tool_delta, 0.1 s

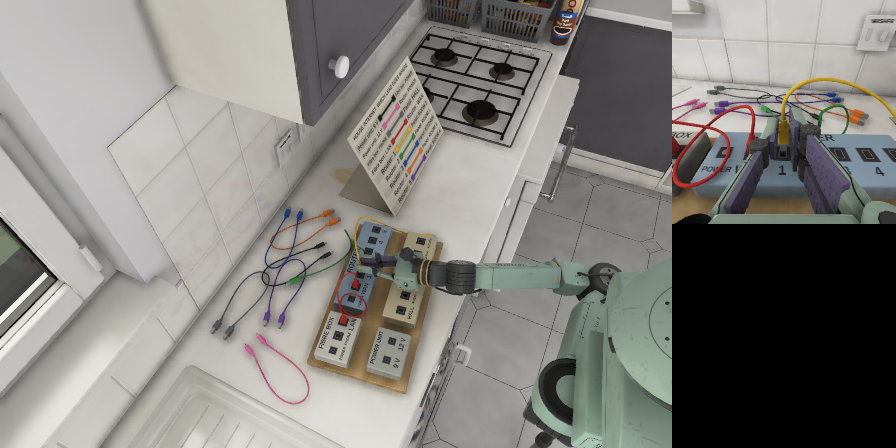R 12 1096 716, -92 23 32, 32 -2 95, 12. Base. Camera 1197, -5 79 61, 100 6 0

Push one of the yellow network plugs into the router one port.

R498501501500500500488
